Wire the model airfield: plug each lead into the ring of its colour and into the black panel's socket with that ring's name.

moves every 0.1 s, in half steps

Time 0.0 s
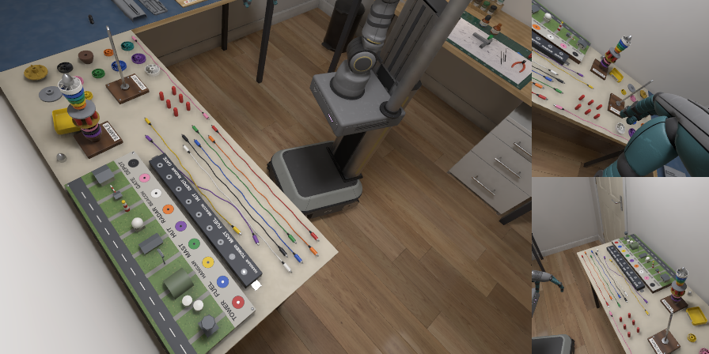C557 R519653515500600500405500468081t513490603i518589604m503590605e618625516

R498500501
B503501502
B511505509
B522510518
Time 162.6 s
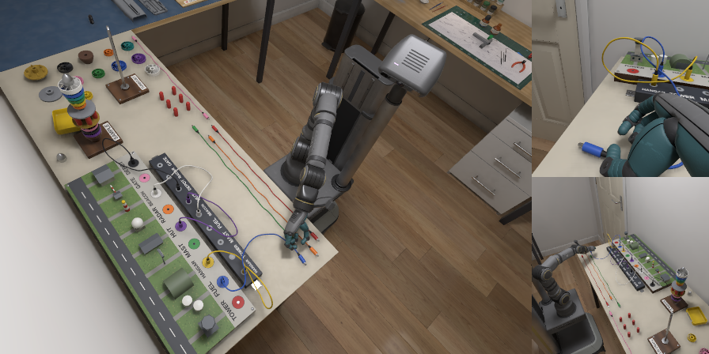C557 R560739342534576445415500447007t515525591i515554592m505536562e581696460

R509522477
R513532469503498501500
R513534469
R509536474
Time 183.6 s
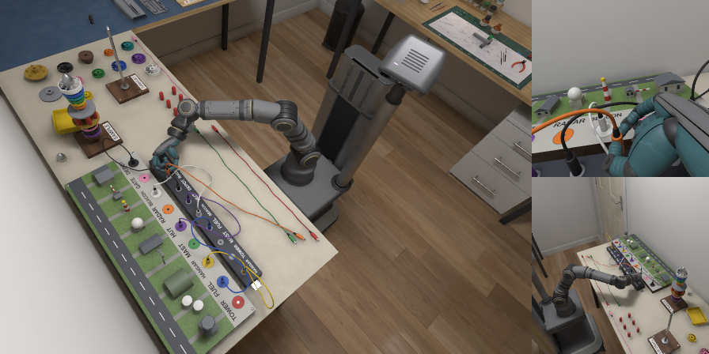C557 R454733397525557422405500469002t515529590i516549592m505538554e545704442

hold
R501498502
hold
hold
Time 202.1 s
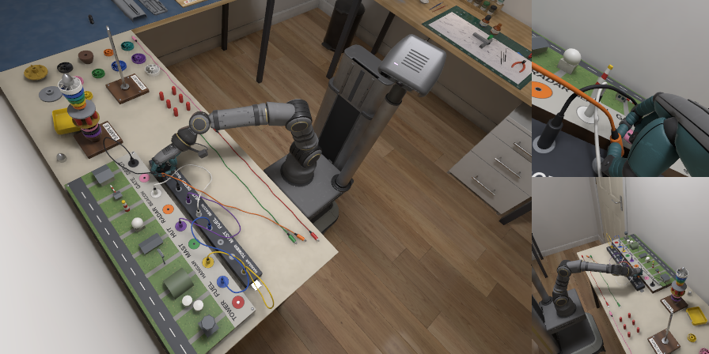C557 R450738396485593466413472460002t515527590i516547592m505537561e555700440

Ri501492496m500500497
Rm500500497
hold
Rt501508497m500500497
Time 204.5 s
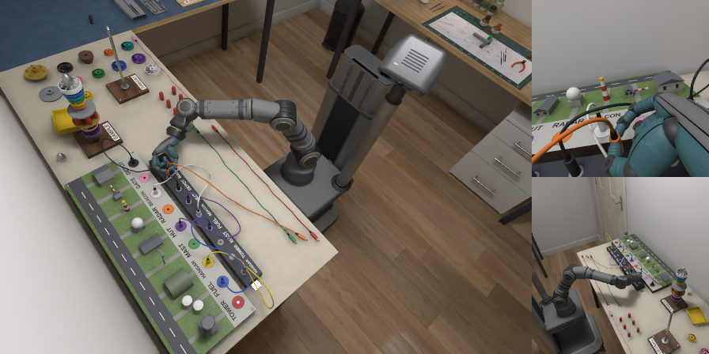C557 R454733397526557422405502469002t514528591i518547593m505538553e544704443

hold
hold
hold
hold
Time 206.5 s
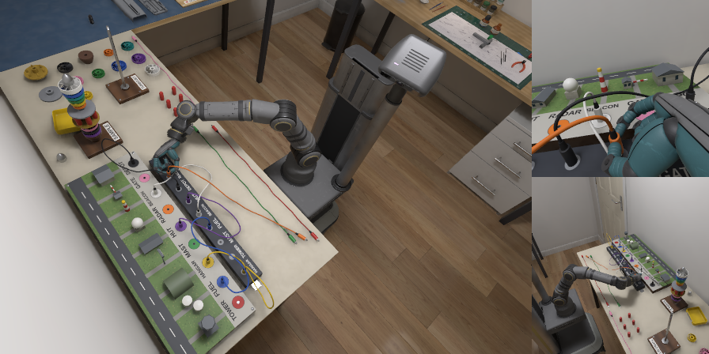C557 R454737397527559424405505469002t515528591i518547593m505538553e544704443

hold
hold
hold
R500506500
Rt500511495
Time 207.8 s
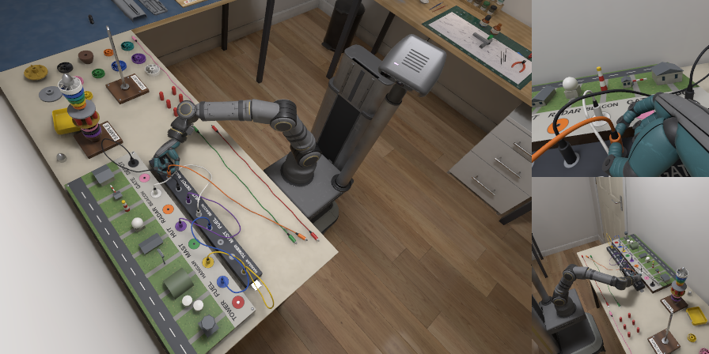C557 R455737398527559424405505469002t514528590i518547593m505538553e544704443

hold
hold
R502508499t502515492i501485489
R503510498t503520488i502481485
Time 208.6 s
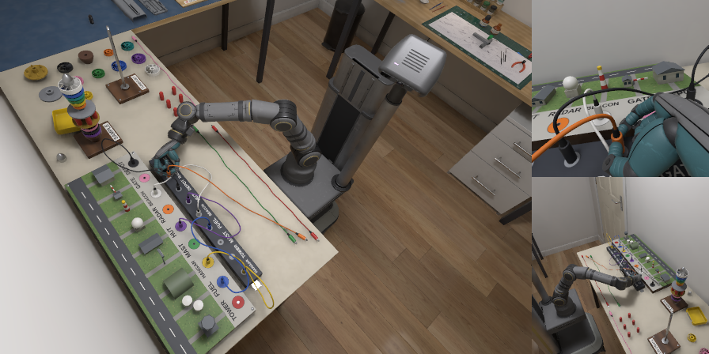C557 R455738397527559424405504469002t514528590i516548593m505538553e544704443

R498514497
R501514497
R504516499
R507516503
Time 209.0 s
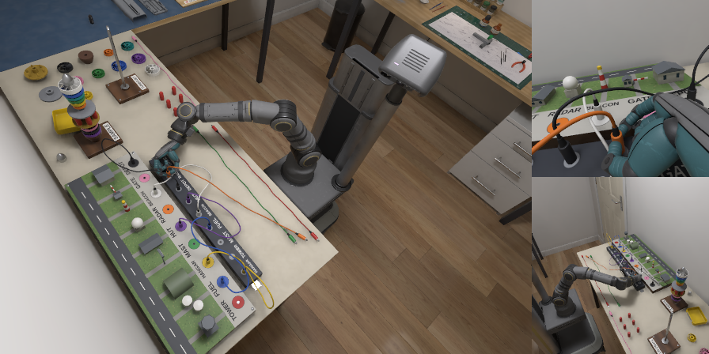C557 R454738397527559424405504469002t515529590i516548593m505538553e544704442

R503516505
R498516504t501519490i504479483
Rt502519490
R497514502
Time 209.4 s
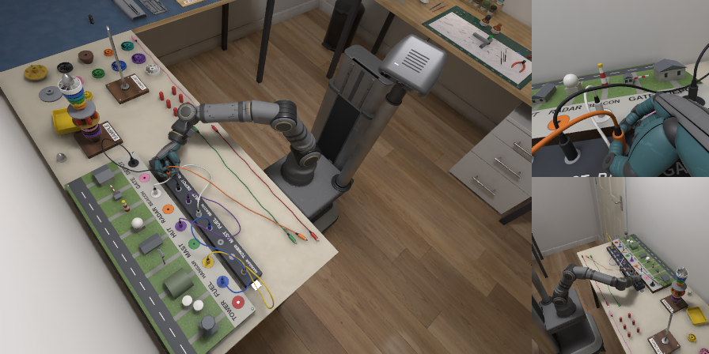C557 R455739397527559424405504469000t515530589i516548593m505538553e544704442

hold
hold
hold
R498504504i504479484
R498500504t502513493i503485489m500500502
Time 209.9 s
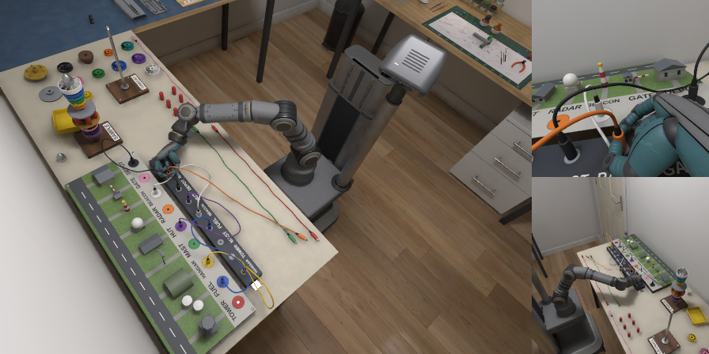C557 R455740397527559424405505469000t515530589i516548593m505538553e544704442

R498498504t500502499i500498496m500499506
R496498505t500494502i499507498
R495494511t500493502i499508498m500500505
R494490516t500493501i499508499m500501503
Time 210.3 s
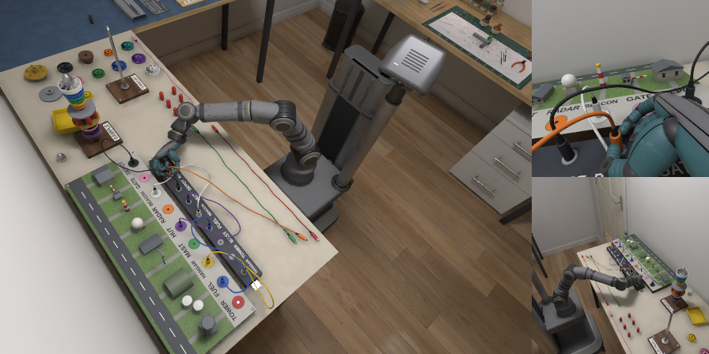C557 R454739398527559424405505469009t515524591i515554591m505537560e544704443

R491482526t500497500i500504500m500500503
R491472533i500500501
R493454533
R501432531500498500500
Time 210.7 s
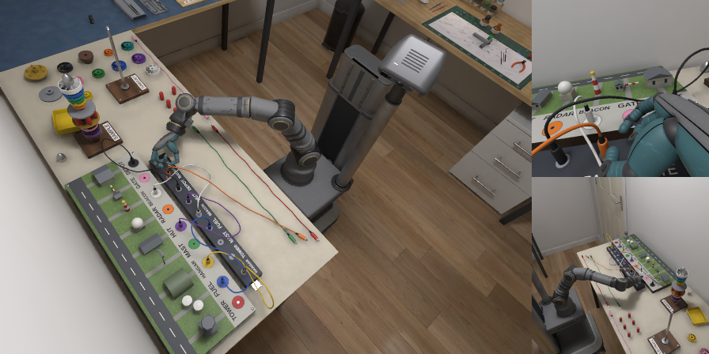C557 R453733403528559424405505469011t515523591i515556592m505537562e543705444

R507410532501496502500
R517396529501492502500
R540400516502488503500
R568414497503484505500t500501500
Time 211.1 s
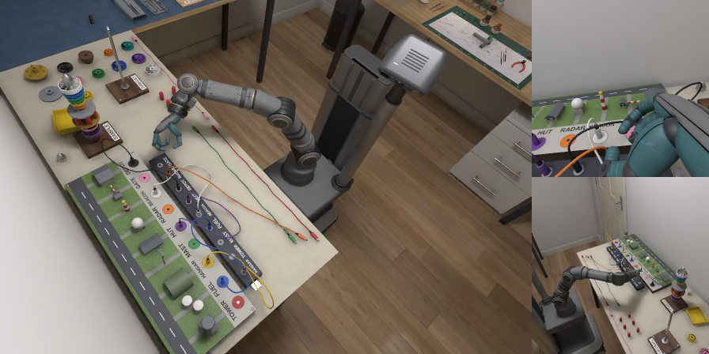C557 R458716408530561427407504465011t515523591i515556592m505537562e543704446

R592444472504482507500
R607472455504480507500i500499500
R613492443506478506500
R614498440506478506500
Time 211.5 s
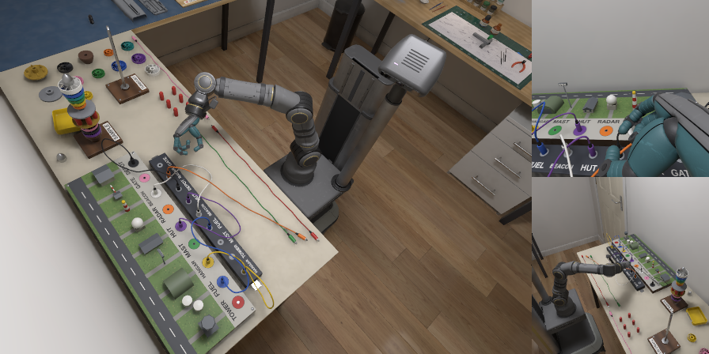C557 R476711400536564432411502454010t515523591i515555592m505537562e557698447

R614498440507478507500
R614498440507478507500
R614498440506478506500
R611498440506478506500
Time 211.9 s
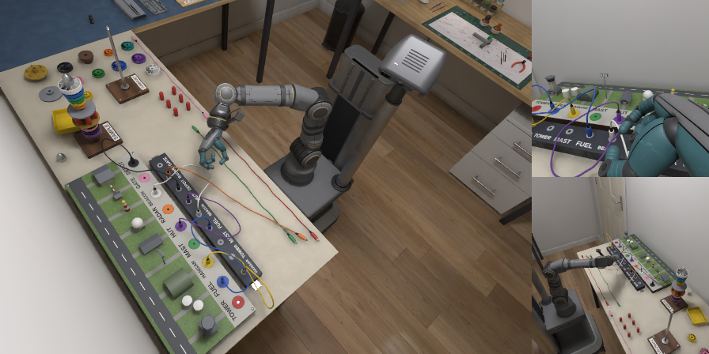C557 R497711389542568440418500443010t515523591i515555592m505537562e571695451

R611498440506478506500t500501500
R612498441507478507500
R614498440506478506500
R614498440506478506500
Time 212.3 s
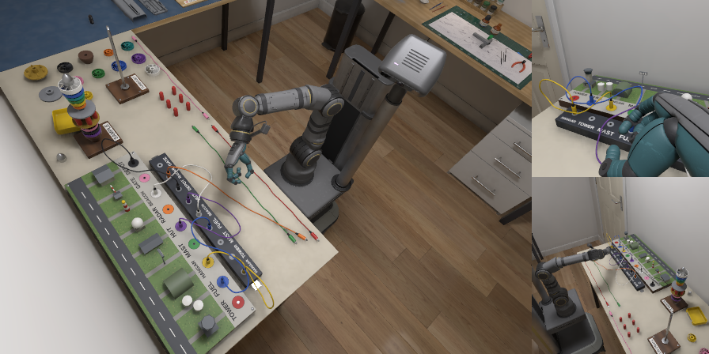C557 R515711380546572448425499434009t515524591i515555592m505537562e581695456

R611500440506478506500i500499500
R611506440506478506500
R609520443507478507500
R606538446506478506500
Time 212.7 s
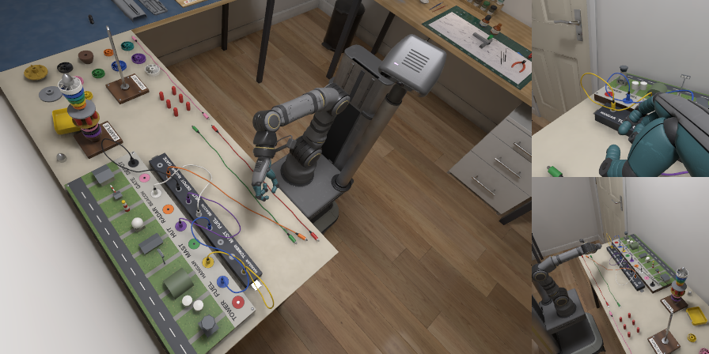C557 R537713368549576458436499423008t515524591i515554592m505537562e586696459

R594560454506478506500e511504519
R583580459506480506500
R571590466503482505500
R562592470503484505500
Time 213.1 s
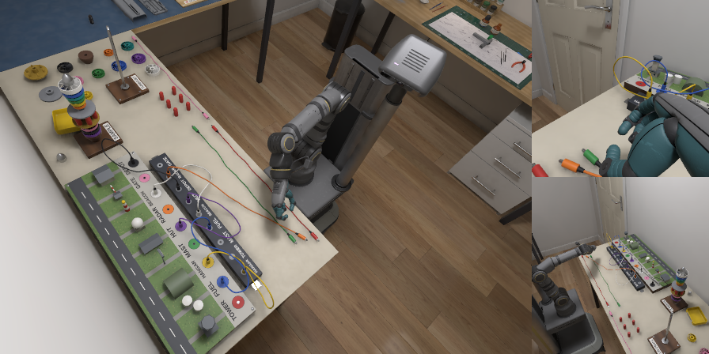C557 R552727361551579466446500416008t515524591i515554592m505537562e588697462

R551584475502486503500
R540570480504488502500
R524544489
R511520495501498502500
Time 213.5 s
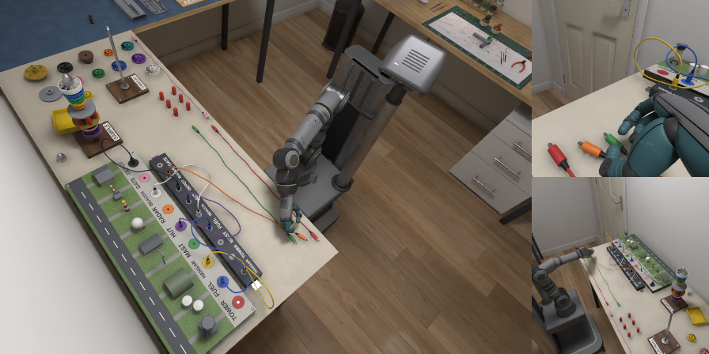C557 R559738358552580471451501413008t515524591i515554592m505537562e587696462

hold
hold
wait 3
R496498501
hold
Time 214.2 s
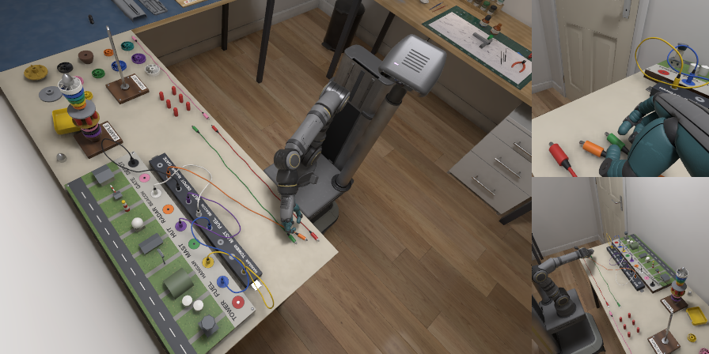C557 R559738358551581471451500413008t515524591i515554592m505537562e587696462

R496498501
R497498499
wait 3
R507512493
R517524486500502500500
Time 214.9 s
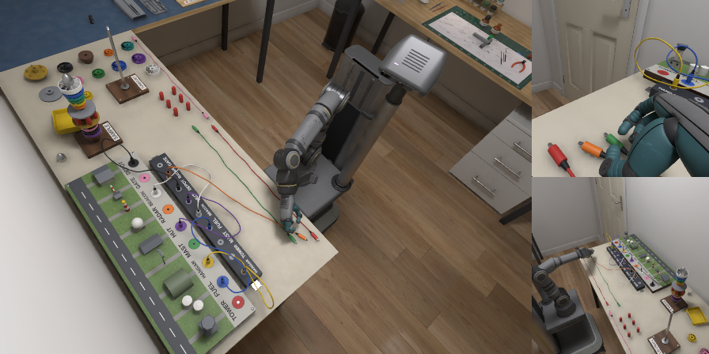C557 R559738358551581471451500413008t515524591i515554592m505537562e587696462

R527534479500504500500
R527538479500506500500
R522538483
R514538488
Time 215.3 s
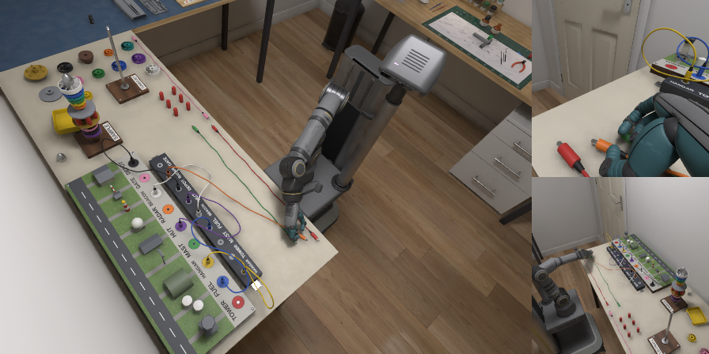C557 R564745354551581470449500414008t515524591i515554592m505537562e587696461

R507532493500502500500
R502526496
R500518500m500500501
Rt500502500i500497500
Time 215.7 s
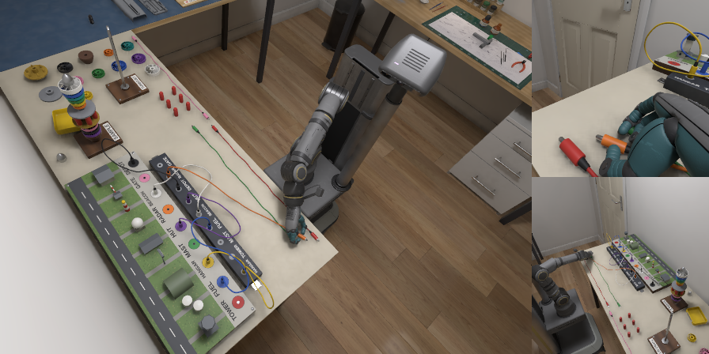C557 R564748353549581468448498415008t515524591i515554592m505537561e586696461

Rt500504500i501495500
Rt500504500i501495500
Rt500503500i501495500
Rt500502500i500495500
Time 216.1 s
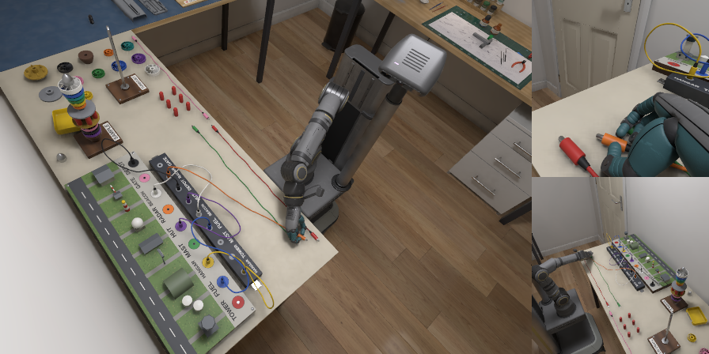C557 R564748353549581468448498415002t515528591i516549592m505536561e587696461

Ri500494500
Rt500499499i500498498m500500501
Rt500502498i501496497m500500499
Rt500504497i501496496m500500497
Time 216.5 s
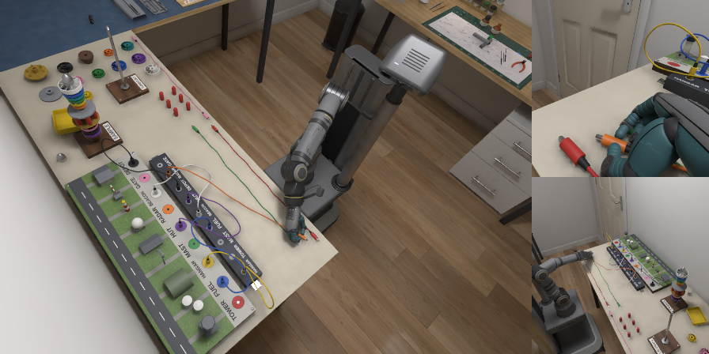C557 R564748353549581468448498415002t515527591i516547592m505536561e587696461

hold
Rt500506498i500495498m501500497
hold
Rm501500498
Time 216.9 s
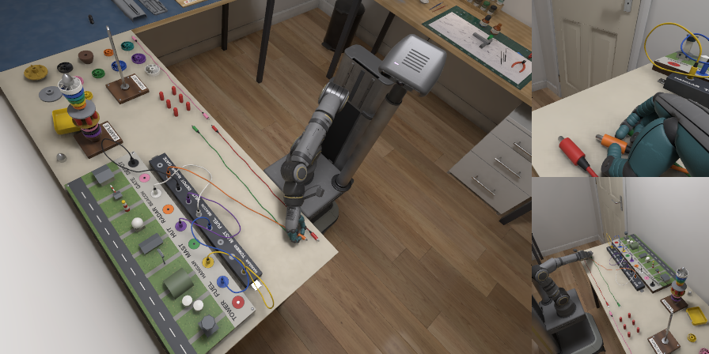C557 R564748353549581468448498415003t514527591i516547592m505537558e586696461

hold
Rm500500498
hold
R501512502t501507497i501495497m500500498
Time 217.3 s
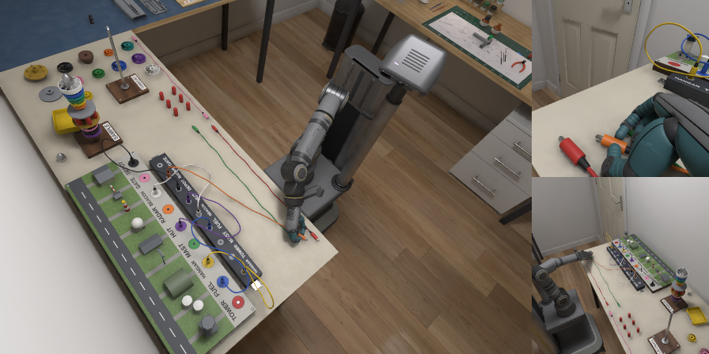C557 R564748353549581468448498415003t514526591i515546592m505538557e586696461

R499496503t501510495i501492495m501500498
R497474502504500499500i502492495m501500498
R485448503507500507500t501511495i502491495m500500498
R473422503510498518500t501509496i502492496m500500498
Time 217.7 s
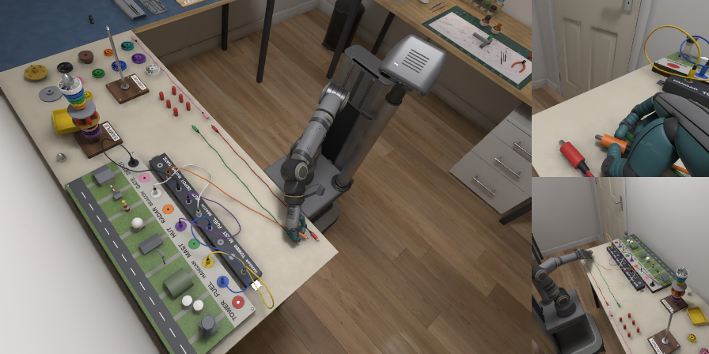C557 R564744354548582470448499415003t515527591i517546592m506538554e587696461

R462406504513498527500t501506497i500495497
R453396505515498533500t501505498
R445394508517498539500i499495497
R438398508516498542500m500500501
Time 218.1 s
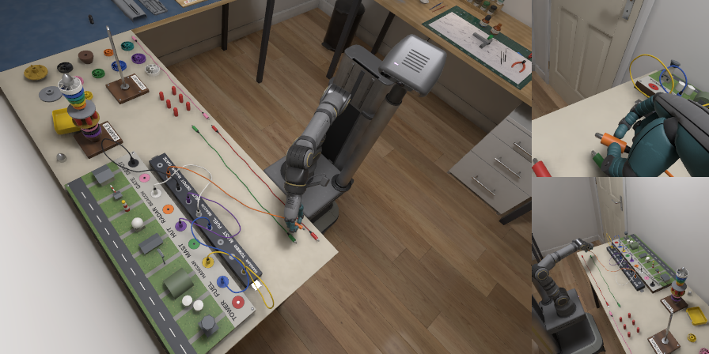C557 R557730355535591477449498414003t515527591i517547592m506538553e587696458

R425414510516498542500
R411434511518498541500
R395458515518498541500
R384476518518498541500
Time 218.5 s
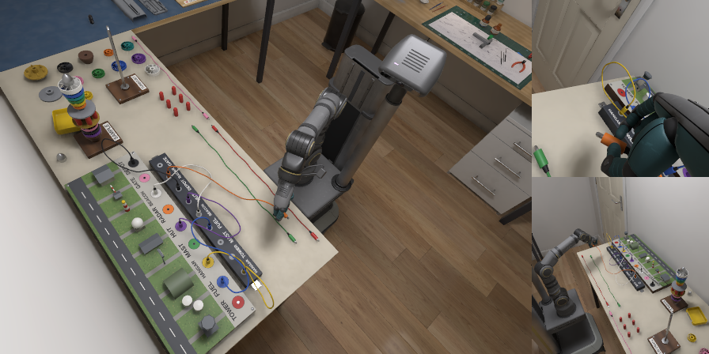C557 R541715357508599489452494413003t515527591i516546592m505538554e582695452

R378488519516496542500t501507497i501494497
R375494519518496541500i501493496m500500499
R375496519518496541500t501509496
R375496519517498539500i502492495
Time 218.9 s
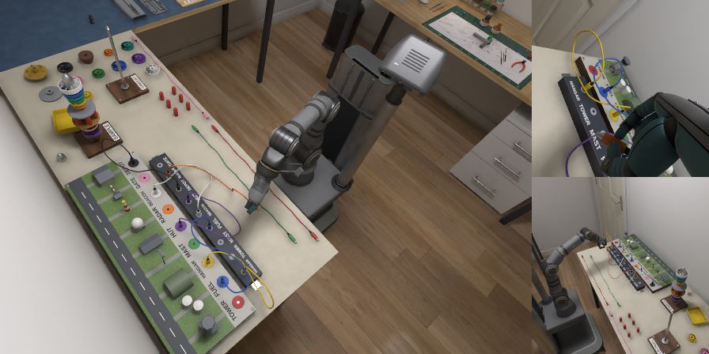C557 R519713361483599500456493411003t515527591i515546592m505538553e576695447

R375496519515498540500t501510495i502491494
R375496519516498542500
R375498519516498542500
R374498520516498542500
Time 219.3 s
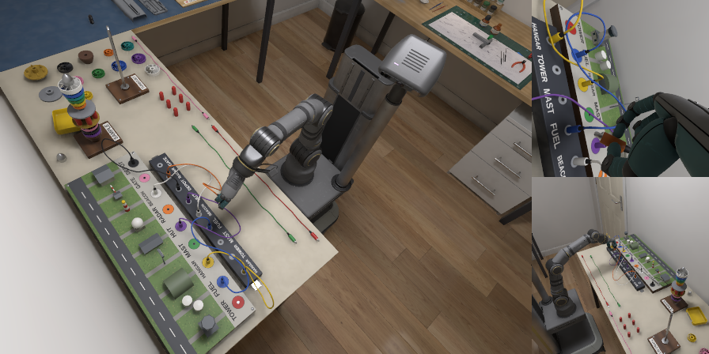C557 R496712365460591510459491409002t515527591i518546592m505538553e569696443

R374498520516498542500
R377502518518496541500
R385514515518498541500
R396532510516498542500
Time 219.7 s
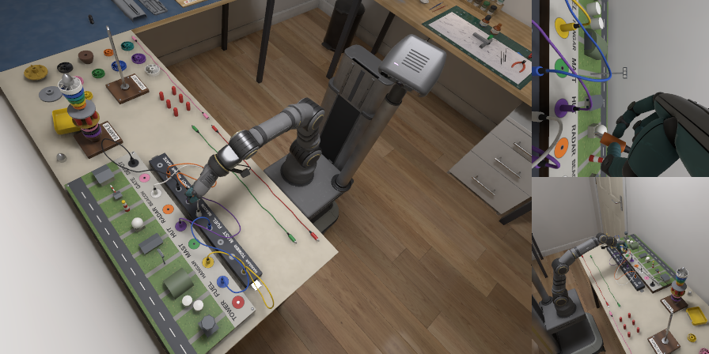C557 R473712369439577518462492408002t515527591i518546592m505538553e562698439

R416556501516498542500
R433576494517498539500
R454584490512496533500
R468580488511496527500
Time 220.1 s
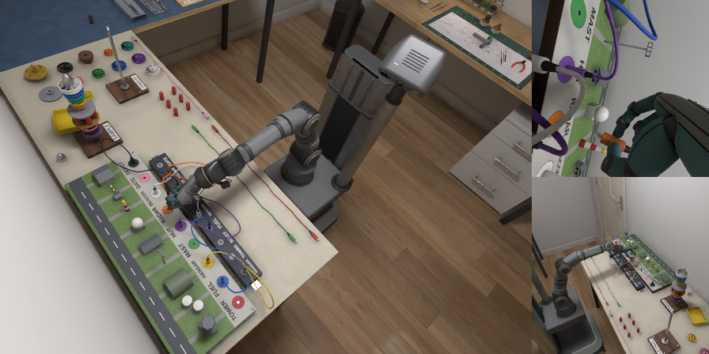C557 R460723369422558524465493407002t515527591i518546592m506538553e560699437

R483566492507496517500t502509496i499492495
R491552494t501506497i498494496
R497530499t501505498i498495497
hold
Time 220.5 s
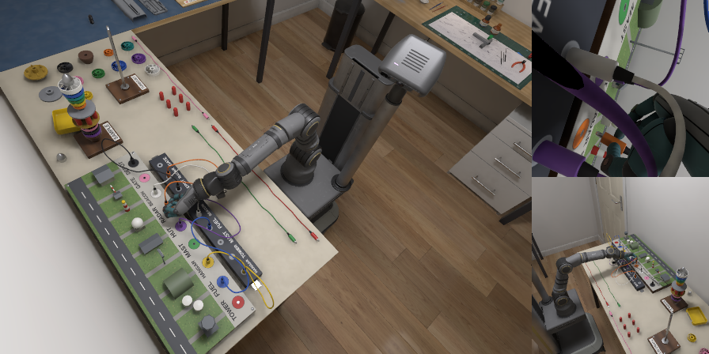C557 R457733367418551524468493406003t515527591i516546592m506538553e560699435

R498502501i501496498m500500501
hold
hold
hold
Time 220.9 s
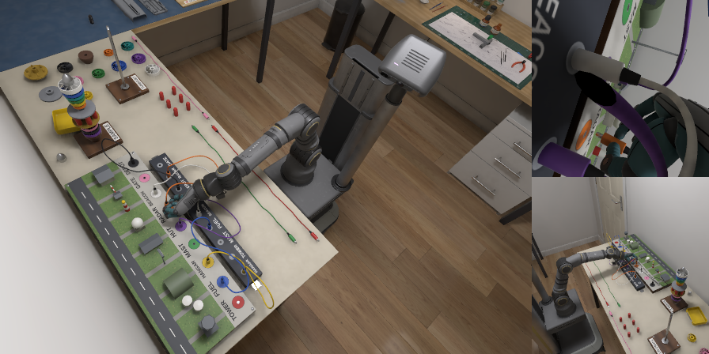C557 R457733367418551525467493406003t516527591i516547592m505538554e560699435

hold
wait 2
R499504503509500499500
R501508504517500496500
R501512504519500497500
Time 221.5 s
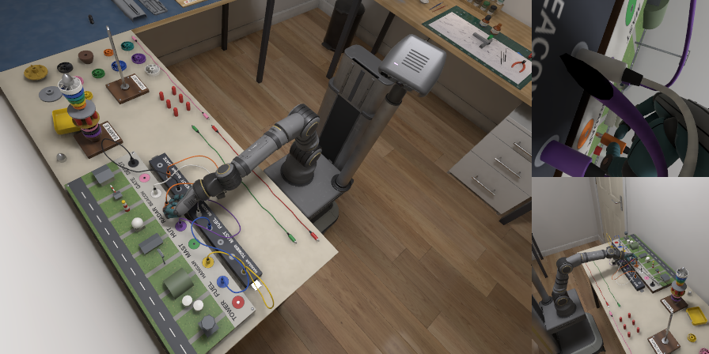C557 R457734368418551527467497406003t516527591i516547592m505538554e559700435

R499510503515500497500
R498512501
R498510501
R498508501
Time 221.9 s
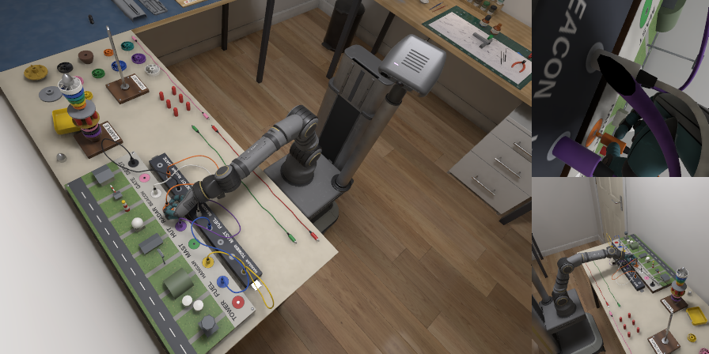C557 R457736368419550530467504406003t516527591i516547592m505538554e558700434

R497506499
R497506499
R499506498
R503504501i500495497
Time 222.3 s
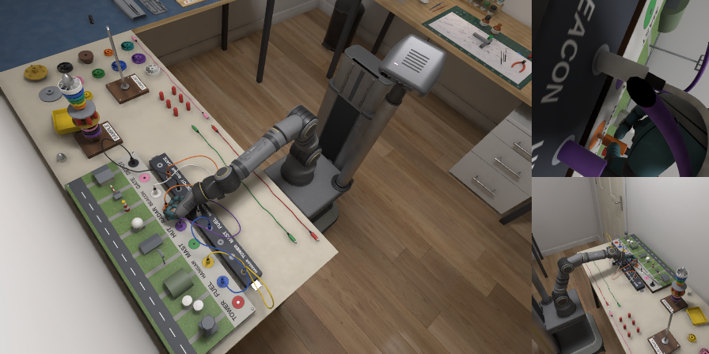C557 R457737368419550530467504406003t516527591i516547592m505538554e558700433

R504502502
R501502504t500506497
R499502506
R493504504
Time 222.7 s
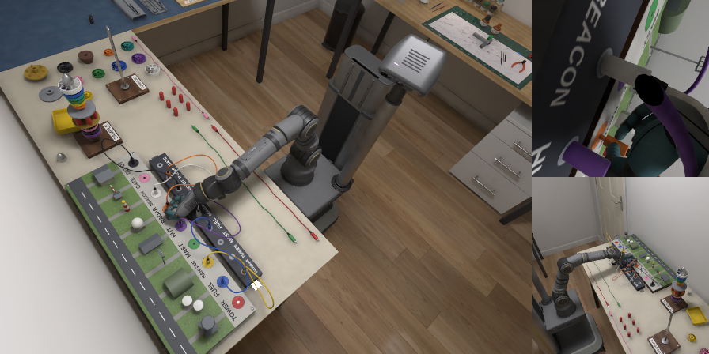C557 R458737368419550530467504406003t516527591i515547592m506538554e558700434

R491502501
R493504497
R498502494
R502502496
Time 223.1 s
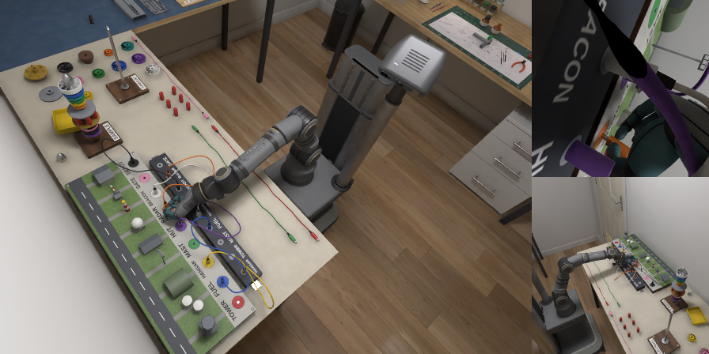C557 R457738368419550530467504406003t515527591i515547592m506538554e558700433

R504500499
R502500503
R499500503
R497500502
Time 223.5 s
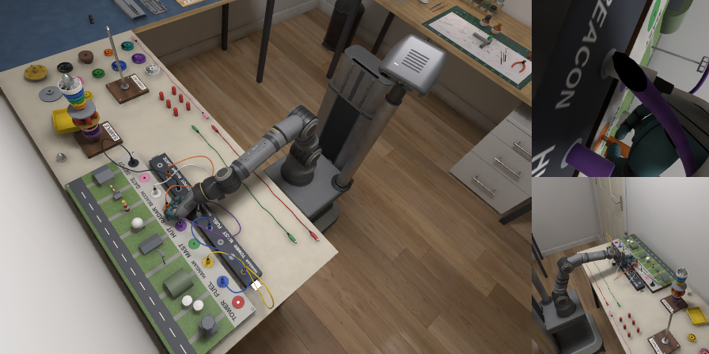C557 R457738368419550530467504406003t515527591i515547592m506538554e558700434

hold
hold
hold
hold
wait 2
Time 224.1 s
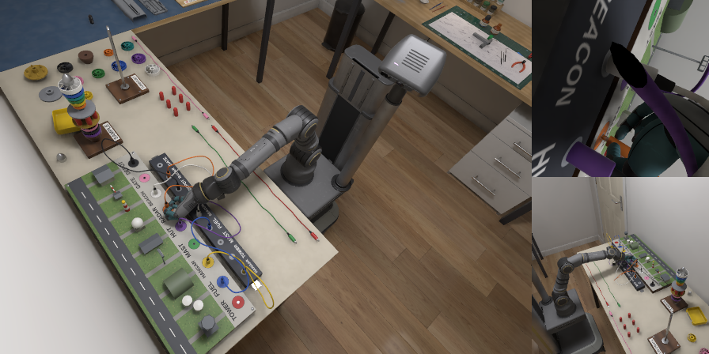C557 R457738368419550530467504406003t515527591i515547592m506538554e558700434

R500496500
R500492500
R498490501
R498488501
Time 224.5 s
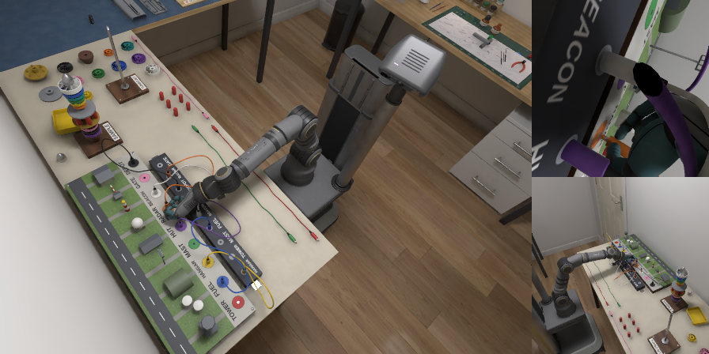C557 R457737368419550530467504406003t515527591i515547592m506538554e558700434

R498488501
R500490500
R498494501
hold
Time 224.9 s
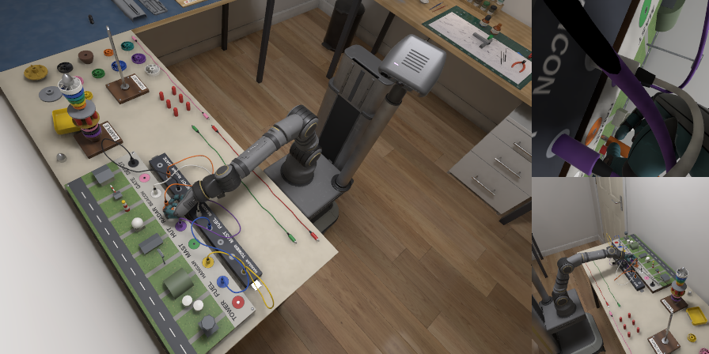C557 R457735369419550530467504406003t515527591i515547592m506538554e558700434

hold
hold
hold
hold
